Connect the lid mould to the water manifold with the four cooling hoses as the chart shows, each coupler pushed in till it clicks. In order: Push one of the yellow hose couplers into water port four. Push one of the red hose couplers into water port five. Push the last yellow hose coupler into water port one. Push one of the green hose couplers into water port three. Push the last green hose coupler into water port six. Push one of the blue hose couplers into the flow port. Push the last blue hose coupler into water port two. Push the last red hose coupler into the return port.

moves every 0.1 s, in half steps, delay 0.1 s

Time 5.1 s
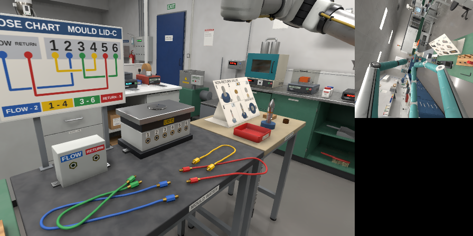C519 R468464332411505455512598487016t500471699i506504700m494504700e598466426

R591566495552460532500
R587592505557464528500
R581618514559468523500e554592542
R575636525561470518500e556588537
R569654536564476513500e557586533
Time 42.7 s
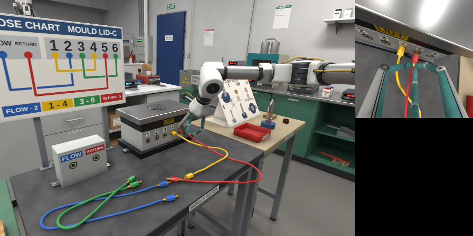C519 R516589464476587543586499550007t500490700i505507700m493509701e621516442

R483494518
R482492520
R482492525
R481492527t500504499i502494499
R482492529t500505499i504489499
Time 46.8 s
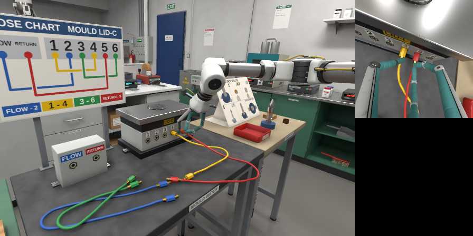C519 R515584462472586542583499556019t500465701i505502701m493504700e623514443

R511484422500434500500t500504499
R512494413500426500500
R509498407499422503500e564506502
R508498408499418503500t500501500
R508498408499418503500
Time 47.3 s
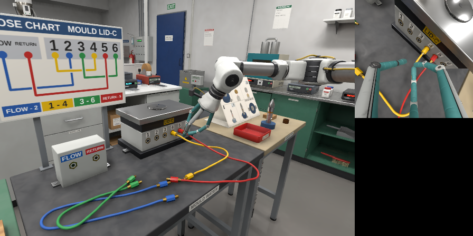C519 R516581445456586525548499588016t500470700i506503700m494503700e635514444

R506500409499418503500
R506500409499420503500
R504500410499420503500
R503500412498420501500
R501508419498426501500
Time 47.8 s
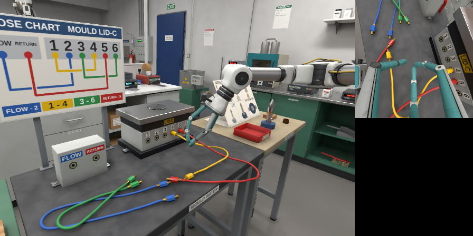C519 R517582424448585495490499600015t500471700i506503700m494503700e642517444

R499518429498436501500
R500534444499450503500
R500544457499464503500
R500552474500480500500
R501550487500490500500
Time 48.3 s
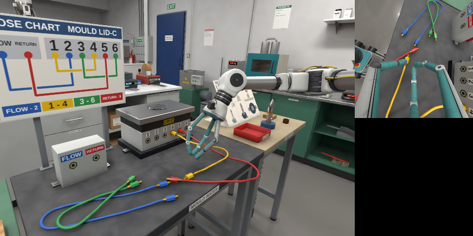C519 R518587408454585473449500586015t500471700i506503700m494503700e639524443

R500542494
R499530498
R498516496
hold
hold
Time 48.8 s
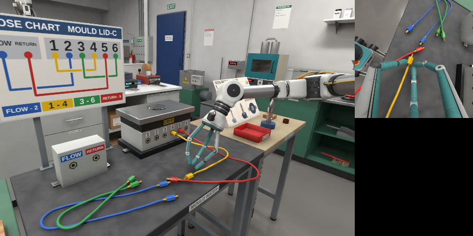C519 R518595407456585470445500583015t500471700i506503700m494503700e638528442

hold
R501504497
R503512497502502499500
R504524498
R503530497502504499500
R501532497
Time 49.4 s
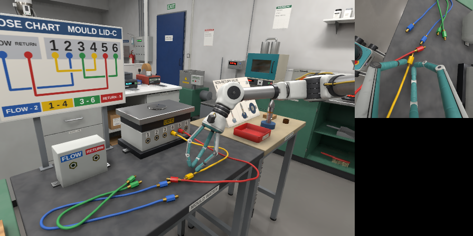C519 R519597407456585471445500584015t500471700i506503700m494503700e638529442

R501530497
R499522498500500500500
R499516498
R499510498
hold
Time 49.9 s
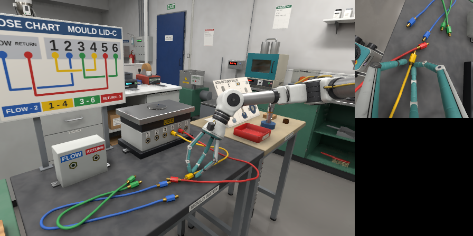C519 R519603407456585472446500584015t500471700i506503700m494503700e638532441

hold
hold
Rt500510500
Rt500507502
Rt500508502
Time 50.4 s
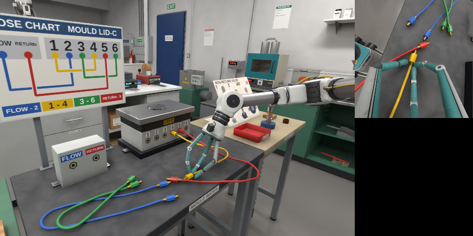C519 R519604407456585472446500584011t500477700i506503700m494503700e638532441

Rt500509500
Rt500512499
Rt500513498
Rt500515496i499499499
Rt500517494i499497498m500497500
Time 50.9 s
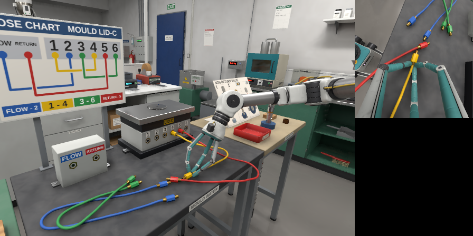C519 R519604407456585472446500584006t500486702i506505700m495505700e638532441

Rt500517493i499493497m500494499
Rt500517494i499489497m500491499
Rt500517493i498485497m499488498
Ri497484498m500489499
hold
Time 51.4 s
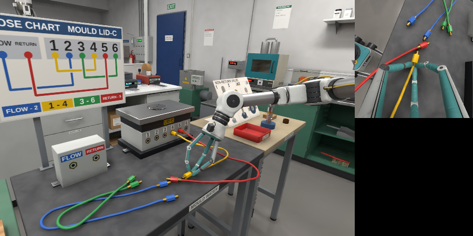C519 R519604407456585472446500584005t500490700i506506699m494505700e638532441

Rt500508498i500495500m500498500
R500494496t500513497i500493500m500497500e501492502
R500490496t500514496i501491499m500496499
R499478498t500517494i501489498
R499464498t500517494i500486497m500496499
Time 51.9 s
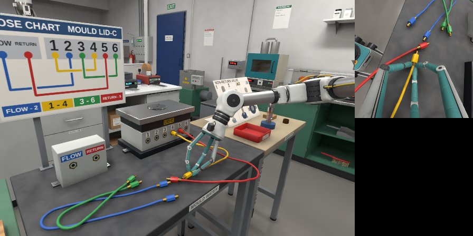C519 R519604407456585472446500584005t500489701i506506700m495506700e638531441

R499444498i499485497m500497500
R498430496
R500430496
R498442496
R501462497
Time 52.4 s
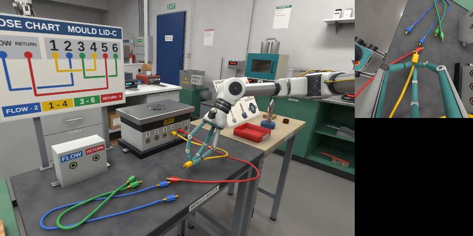C519 R519593407455585472446500584006t500489701i506506700m494507701e638526442

hold
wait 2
R498496496
hold
hold
R497498499500506500500
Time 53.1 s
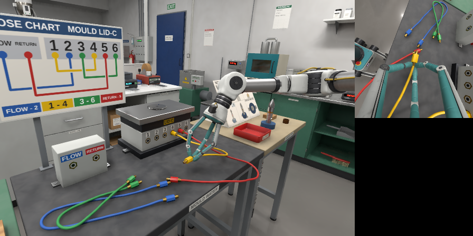C519 R519588407456585472446500584006t500489701i506506700m494507701e638524443

R492498501500512500500
R486500503500524500500
R479498507500534500500
R472500510500548500500
R466498512501556502500
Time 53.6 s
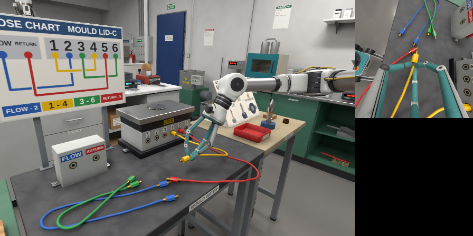C519 R516588409452585478459500591006t500489701i506506700m494507701e638524443

R460500514501564502500
R459500515501566502500
R457500516501568502500e445484499
R454498515501568502500
R454498515501570502500
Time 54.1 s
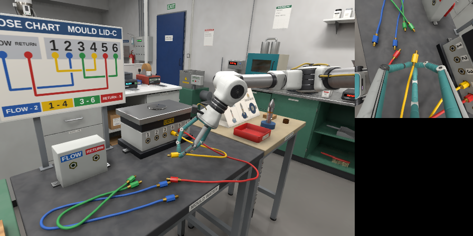C519 R507589414446584502505500600006t500489701i506506700m494507701e630521443

R454498515501570502500
R455498516501570502500
R453498517501570502500
R452500515503568501500
R452500515503568501500
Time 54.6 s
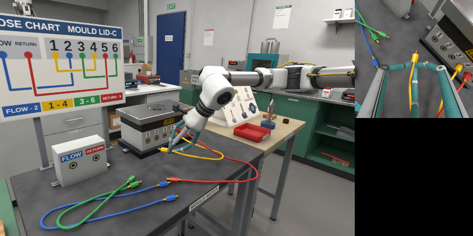C519 R498589420453584528552501585006t500489701i506506700m494508701e613520440

R453500517503562501500
R456498518503556501500
R461498520503542501500
R468498517503532501500
R478498515
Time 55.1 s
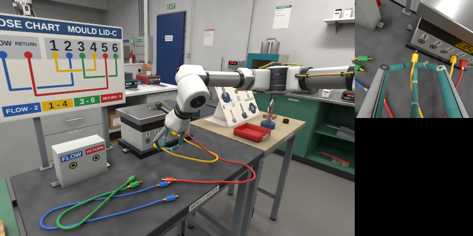C519 R490589425468583545582500557006t500489701i506506700m494508701e594521432

R484498509500510500500
hold
hold
R499498498
hold
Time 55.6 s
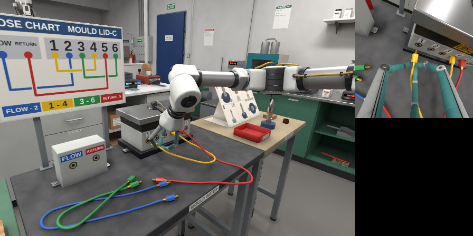C519 R487589427471583547585500552006t500489701i506506700m494508701e589521429

hold
R496496502500502500500
R492496506499504498500
R487496510497508499500
R484496513497508497500
R484496513497506497500
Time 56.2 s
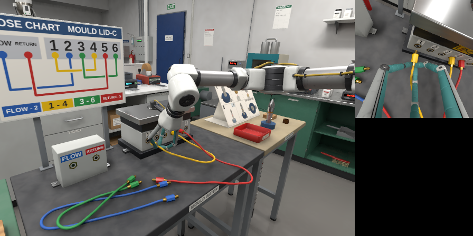C519 R486589429472584547586500550006t500489701i506506700m494508701e588521429

R484496513
R486496512500502500500
R487496510
R488496507
R491498504
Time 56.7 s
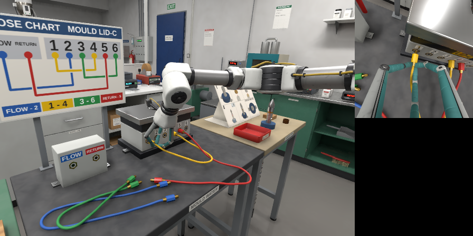C519 R483589431475585547588500548006t500489701i506506700m494508701e586521427

hold
R494498502
hold
hold
R492498508
R489496511
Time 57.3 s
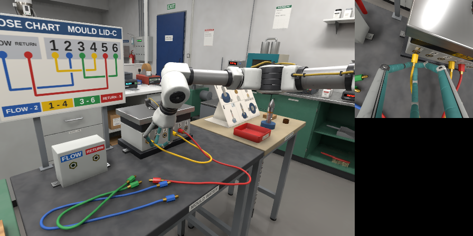C519 R483589432475585546588500548007t500490701i506506700m494508701e585521427

R485496515
R483494518
R482494520t500505498i500495499
R482494525t500507497i501491499
R481494527t500510496i502487499
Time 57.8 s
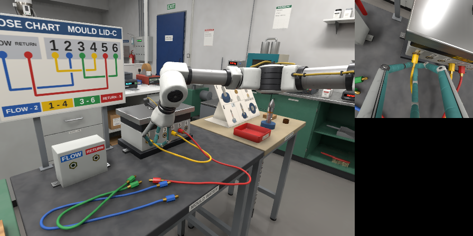C519 R481589433475585546588500548007t500491701i505508700m493509701e584521426

R483494527t500513495i501486498
Rt500514495i500485498m502494498
Rt500511496i498485498
R491494519
R495494515
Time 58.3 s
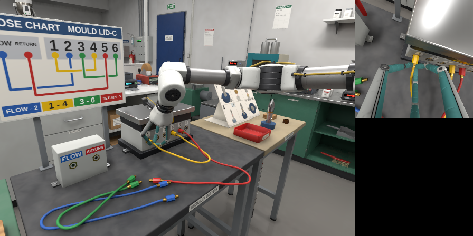C519 R480589434476586545587499549008t500491699i504509700m493510701e583521425

R500496506
R504498500
R507498495
R508498492i502494499
Ri503490498
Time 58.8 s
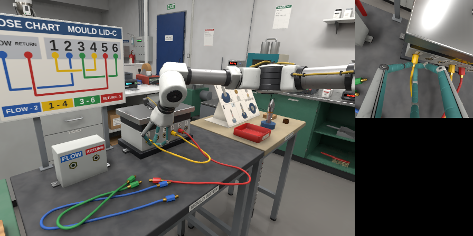C519 R481589434475585546588500548007t500490700i505507700m493509701e584521426

Ri502487497
Ri500486497
Ri498485496
Rt500512496i496484496
hold
Rt500494498i498495500
Rt500495498i497493500
Rt500495497i496491499
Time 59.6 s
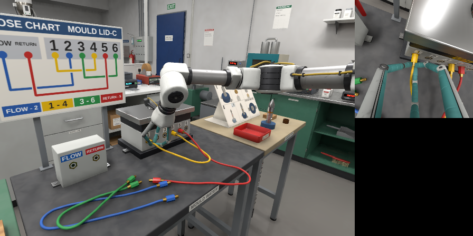C519 R481589434475585547588500548007t500487700i506505700m495507700e585521427

Rt500493498
Rt500488501i496492497
Rt500487503i496494496
Ri498496497m500499500
Rt500497501i498498497
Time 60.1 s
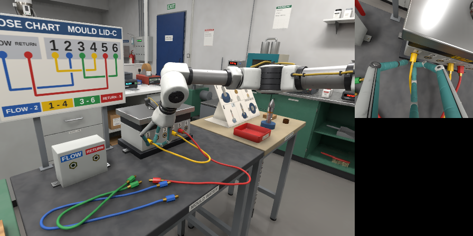C519 R482589434475585547588500547013t500474698i506502700m494504700e585521427

Ri498498497
Ri497499498
Ri497499499
Ri497499501
Ri497498502
Ri496497502
hold
R500490494i497496499
R501480491i498495497
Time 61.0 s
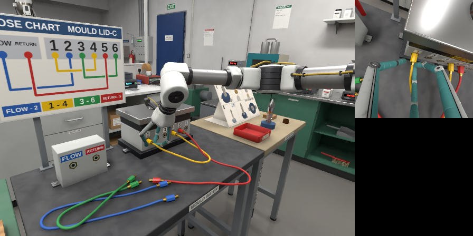C519 R482589434475585547588500548017t500469700i505504702m494505700e585520427

R510468483500504500500i503497498
R523456473500508500500i506499498
R543450458500516500500t500501500i504502499
R564450450500524500500i500502500
R585454439500530500500t500502500i497502501
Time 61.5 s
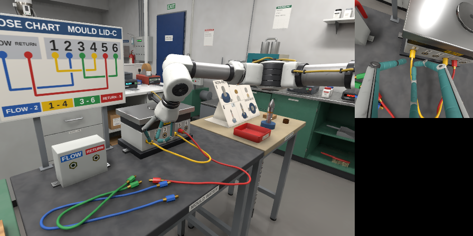C519 R486582429477585548590500543018t500469700i509502699m494504700e585517428

R601458430500536500500e514474512
R609464425499540498500e508450510
R611466424499542498500e500424504
R601468430501538497500e496412500
R588474440501534497500e493414494
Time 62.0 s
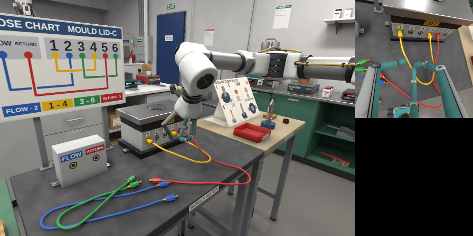C519 R509574416489585552598501518016t500471700i506503700m494504700e588509430

R565480454499526498500e495430493
R545486466498518496500e494442492
R527492480498510496500e498464494
Re498482496
hold
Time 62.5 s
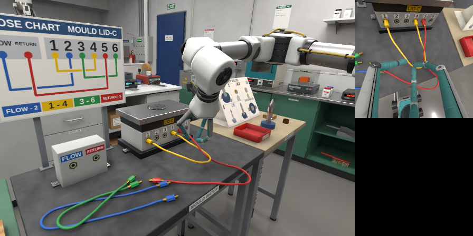C519 R521570408498584554600500503016t500471700i506503700m494504700e587494429

hold
hold
R498498496
B501503500
B502513500
